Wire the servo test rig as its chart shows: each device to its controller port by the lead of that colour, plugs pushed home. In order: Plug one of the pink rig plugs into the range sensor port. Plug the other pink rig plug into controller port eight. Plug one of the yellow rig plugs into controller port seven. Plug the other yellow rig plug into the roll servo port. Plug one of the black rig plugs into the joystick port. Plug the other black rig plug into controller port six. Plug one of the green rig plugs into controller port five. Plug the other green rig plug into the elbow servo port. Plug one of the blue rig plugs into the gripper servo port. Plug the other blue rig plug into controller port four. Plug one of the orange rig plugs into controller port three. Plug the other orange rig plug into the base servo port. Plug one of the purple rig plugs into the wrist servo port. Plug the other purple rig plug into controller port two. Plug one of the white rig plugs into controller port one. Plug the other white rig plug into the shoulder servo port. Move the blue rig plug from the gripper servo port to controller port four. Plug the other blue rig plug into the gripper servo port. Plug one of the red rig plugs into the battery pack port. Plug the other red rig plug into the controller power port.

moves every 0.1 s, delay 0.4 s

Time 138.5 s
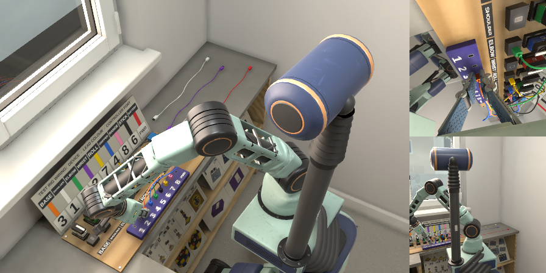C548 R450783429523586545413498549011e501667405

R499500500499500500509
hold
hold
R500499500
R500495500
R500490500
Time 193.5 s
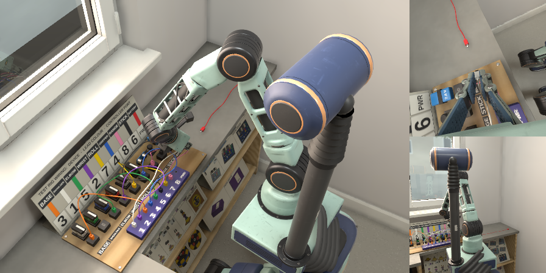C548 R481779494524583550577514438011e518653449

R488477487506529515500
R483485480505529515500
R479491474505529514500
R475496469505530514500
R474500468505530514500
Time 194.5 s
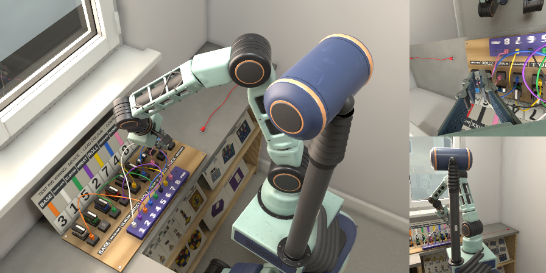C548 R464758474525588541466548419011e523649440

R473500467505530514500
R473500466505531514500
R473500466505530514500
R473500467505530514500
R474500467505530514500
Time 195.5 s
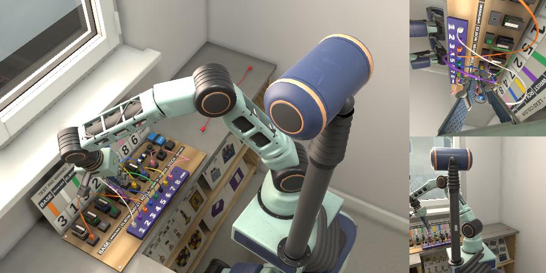C548 R434757437520593532402517515011e503660428

R488532486500505504500
R491532490
R492529491
R494521493
R496512495
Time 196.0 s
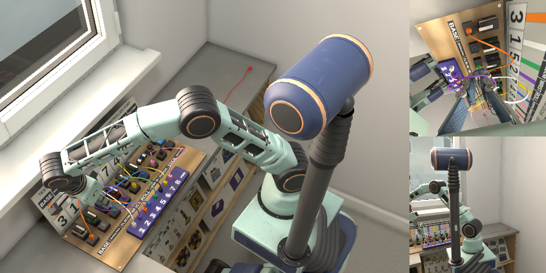C548 R424766424517593531412500548011e494669419

R499506498
hold
R500500500500500500500
hold
hold
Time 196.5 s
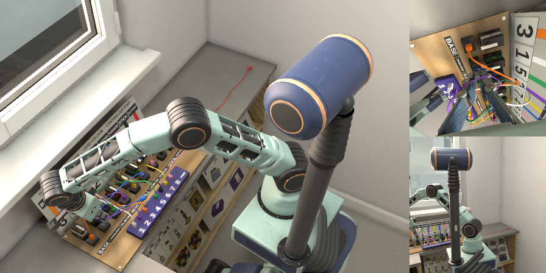C548 R421778421516594531413498549011e489675417

hold
hold
hold
hold
hold
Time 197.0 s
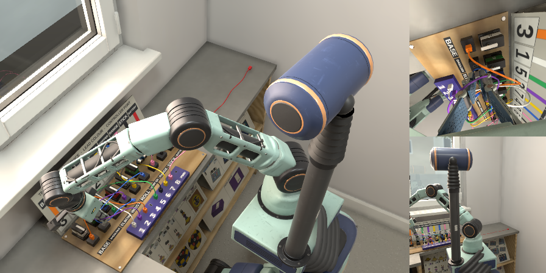C548 R421778421516594531413498549011e489675417

hold
hold
R502499502
R503497503
R503496504
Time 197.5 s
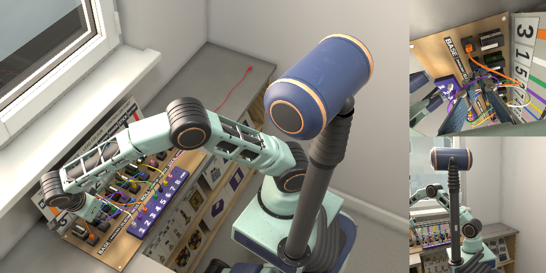C548 R421778421516594531413498549011e489675417

R503497504
R503497505
R503497505
R503497504
R503497503
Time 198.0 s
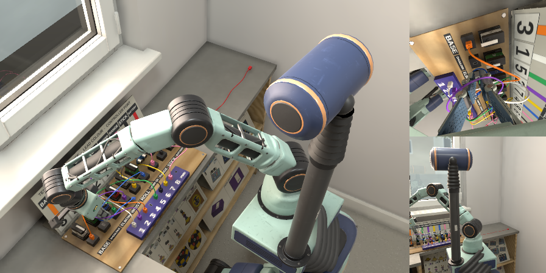C548 R423777423516594531413498549011e490673417

R502496503
R502495503
R503495503
R503496503
R503496503
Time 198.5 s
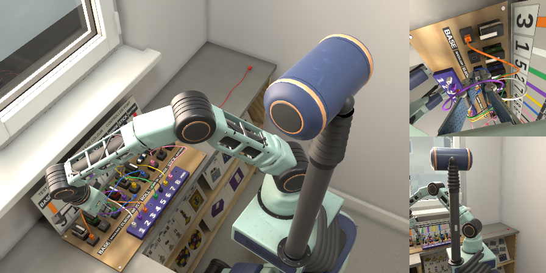C548 R424775425516594531413498549011e491671418

R503496503
R502496502
R501495501
R501494500
R501494500
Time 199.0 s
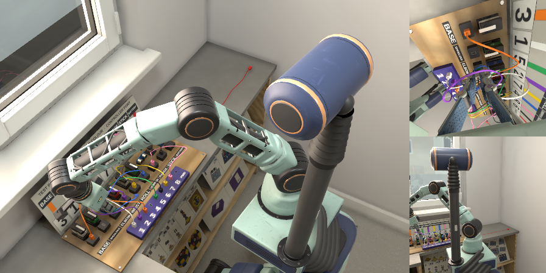C548 R426773426516594531413498549011e493669419

R501495500
R501495501
R501494501
R501494501
R501494500
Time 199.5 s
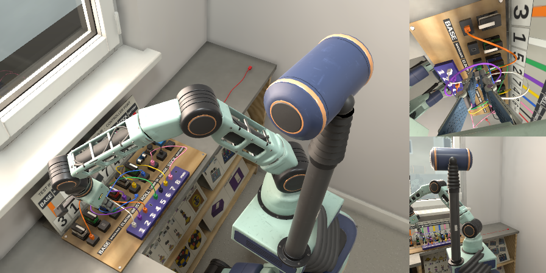C548 R426770427516594531413498549011e495668420

R501495500
R501495500
R501496500
hold
R500500500
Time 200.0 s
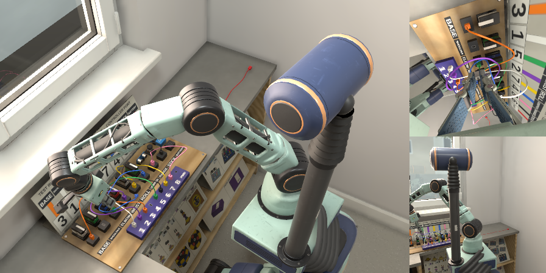C548 R427767427516594531413498549011e496667420

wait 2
R499499499
R497498496
R493497492
R490496488
R488498485
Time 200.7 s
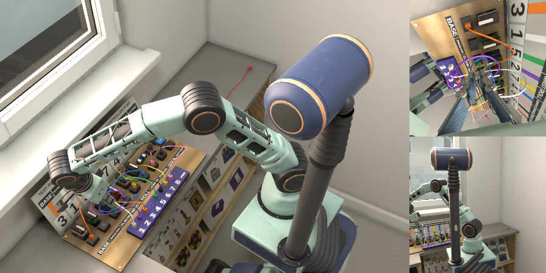C548 R427765427516594531413498549011e497666420

R487502484
R489510487
R493517492
R497522497e492508501
R500523502
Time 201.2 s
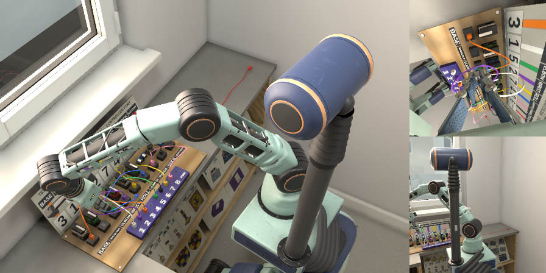C548 R422764421516594531413498549011e494669418

R503519506
R504515507
R503509505
R502506504
hold
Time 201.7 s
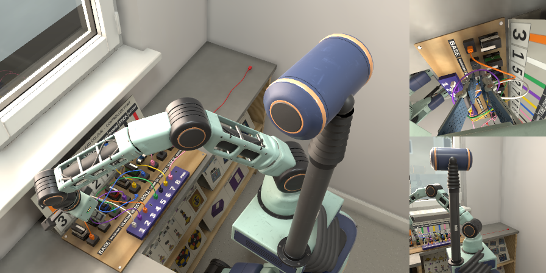C548 R420774419516594531413498549011e489675416

hold
hold
hold
R500504498
R499507497
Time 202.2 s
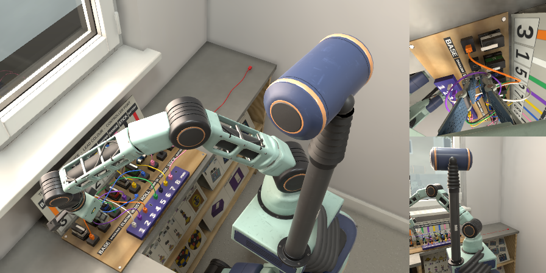C548 R421778421516594531413498549011e488675417

R499508498500500501500
R500506499
R500506500
R500508500
hold
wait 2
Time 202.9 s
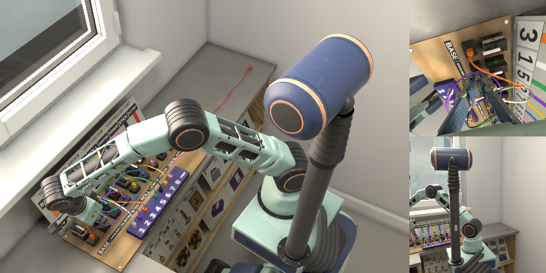C548 R421781420515594531413498549011e488676416

hold
R500501501
R500497501
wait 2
R500501500
R500503501
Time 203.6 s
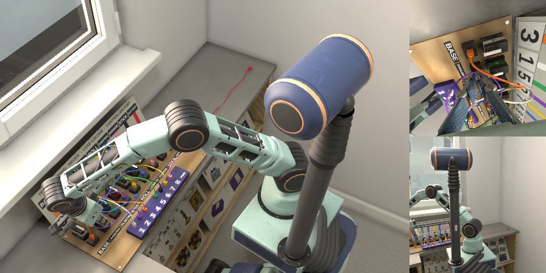C548 R421782420515594531413498549011e488676416

R500506501
R500508501
R500508501
R500508501
hold
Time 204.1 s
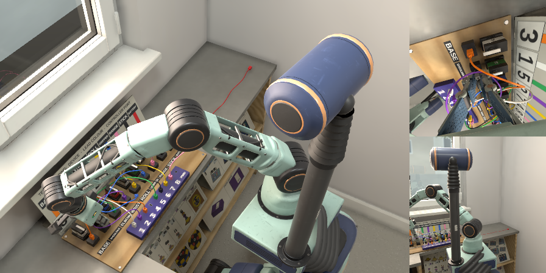C548 R421781420515594531413497549011e488676416

hold
R500508501
R500510501
hold
hold
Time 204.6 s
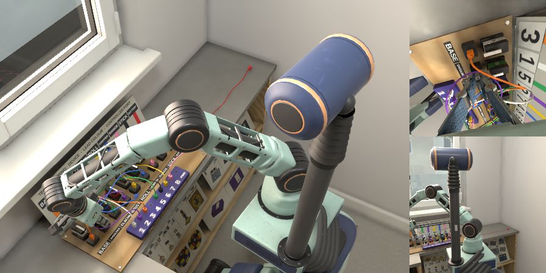C548 R421782420515594531413497549011e487676416

R500504501
R500501501500500500510
R500500501500500500507
hold
hold
hold
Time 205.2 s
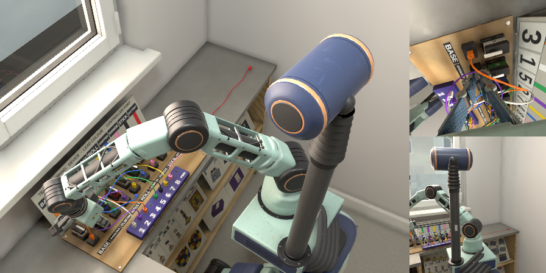C548 R421783420515594531413497549011e487677416

R500499504
R502497506500501500479
R502497506
hold
R501499502500500499500
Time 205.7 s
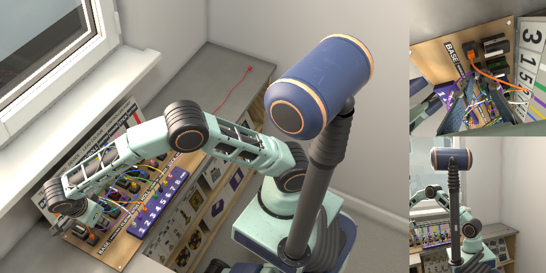C548 R421783420515594531413497549020e487676416

hold
hold
R501500502501500500500
R501502502
R501505502
